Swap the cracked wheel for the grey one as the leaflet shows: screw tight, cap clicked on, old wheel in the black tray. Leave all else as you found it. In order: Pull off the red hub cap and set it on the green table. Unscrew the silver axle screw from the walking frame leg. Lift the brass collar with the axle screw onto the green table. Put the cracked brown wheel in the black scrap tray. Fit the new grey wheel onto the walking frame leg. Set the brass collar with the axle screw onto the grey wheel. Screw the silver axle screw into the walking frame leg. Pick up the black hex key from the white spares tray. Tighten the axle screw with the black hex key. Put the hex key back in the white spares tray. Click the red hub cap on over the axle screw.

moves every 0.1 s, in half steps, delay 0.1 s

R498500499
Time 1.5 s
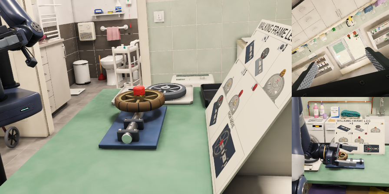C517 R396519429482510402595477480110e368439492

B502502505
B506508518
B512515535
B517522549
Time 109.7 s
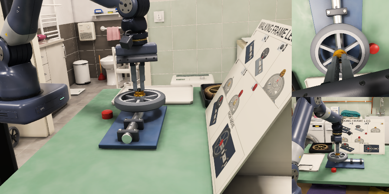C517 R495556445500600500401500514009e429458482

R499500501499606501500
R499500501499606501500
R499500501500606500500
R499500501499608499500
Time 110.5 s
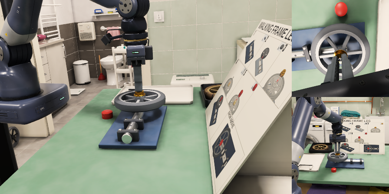C517 R495556445500600500516500599009e429458482

R499498501500522500500
hold
hold
R499498501500482500510
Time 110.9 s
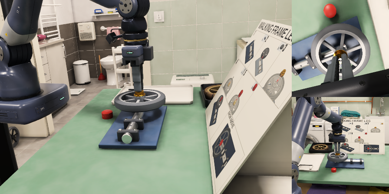C517 R495556445500600500526500597009e429458482

R499498501501460499508
R499498501501432499500
R499500499501406499500
R499500499501396499500
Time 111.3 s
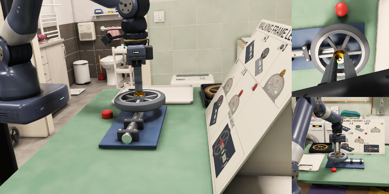C517 R495556446500600500477500597017e429458482

R497498500501394499500
R497498500501394499500
R497498500501394499500
R497500500501394499500
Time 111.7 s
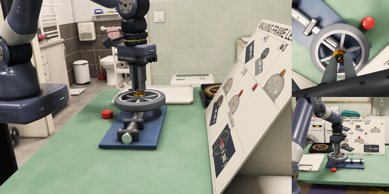C517 R495556445500600500414500551017e429458481

R497498500501394499500
R500498500501392499500
R500498500501394499500
R497500500500394500500
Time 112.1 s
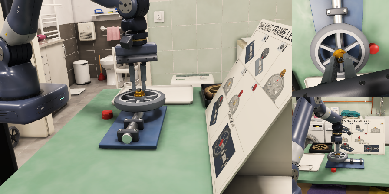C517 R495556445500600500404500474017e429458481

R497500500500394500500
R499498501501394499500
R499498501501392499500
R497498500501392499500
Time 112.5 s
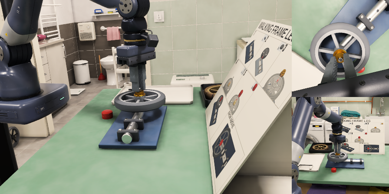C517 R495556445500600500452500412017e429458482

R497498500501394499500
R499498499501394499500
R500500500501392499500
R499500501500394500500
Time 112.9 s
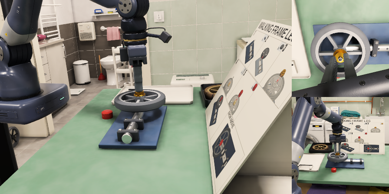C517 R495556445501600500531500405017e429458481

R497498500500394500500
R497498500501394499500
R497498500501394499500
R499498501501394499500
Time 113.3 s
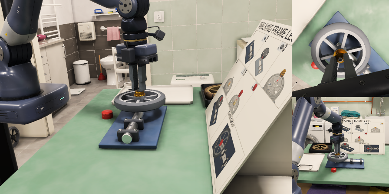C517 R495556445500600500590500456017e429458482

R499498501501394499500
R499500499501394499500
R499500499501394499500
R499498501500394500500
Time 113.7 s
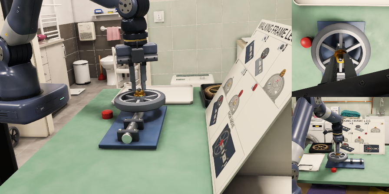C517 R495556445500600500594500534017e429458481

R499498501500402500483
R497498500501454499500
R497500500500516500500
R497500500499566501500
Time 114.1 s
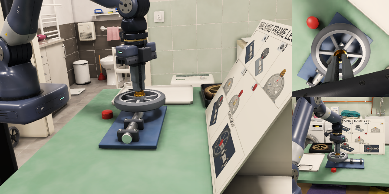C517 R495556445500600500577500564009e429458482

R497500500499594501500
R497500500500604500500
R497500500499606501500
R497500500499606501500
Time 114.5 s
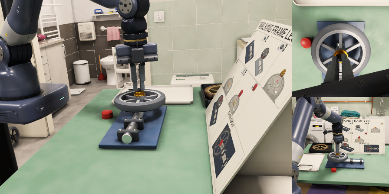C517 R495556445500600500600500494009e429458481

R497500500499606501500
R497500500499608501500
R497500500499606501500
R497500500499606501500
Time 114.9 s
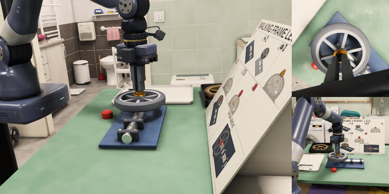C517 R495556445501600500565500424009e429458481

R497500500499606501500
R497500500499606501500
R497500500499606501500
R497500500499606501500
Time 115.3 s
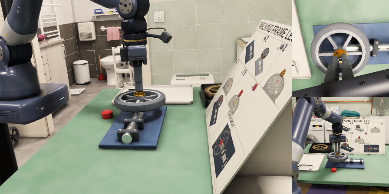C517 R495556445501600500490500400009e429458481

R497500500499608501500
R497500500499606501500
R497500500499606501500
R497500500499608501500
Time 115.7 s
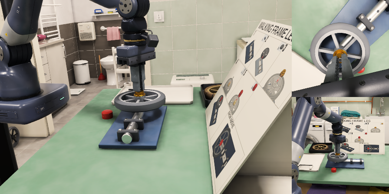C517 R495556445500600500422500438009e429458481

R497500500499608501500
R497500500499608501500
R497500500499608501500
R499500501499606501500
